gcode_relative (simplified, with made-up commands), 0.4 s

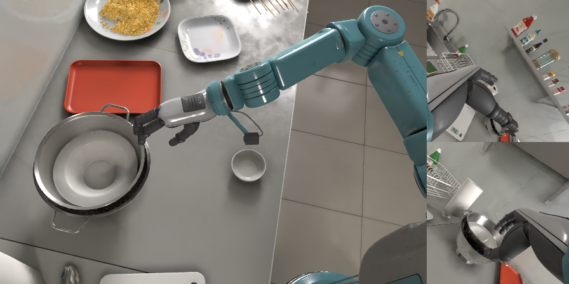R 557 -411 203, 47 4 -88, 88 4 47, 52, tips 15 14 124, 21 81 125, 4 80 125. L 429 64 526, 35 -94 1, -91 -33 25, 96, tips 15 12 123, 21 -106 124, 4 -106 125. Camera 549 -45 886, -13 -45 -88, -99 14 7

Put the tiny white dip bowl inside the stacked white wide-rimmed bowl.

T1 G91 G1 X-44.0 Y0.6 Z-11.9 A-6.4 B3.4 C13.0 S96.0
T1 M100 (thumb) -0.1 -14.5 -0.8
T1 M100 (index) 0.0 13.6 0.2
T1 M100 (middle) 0.0 16.4 0.2
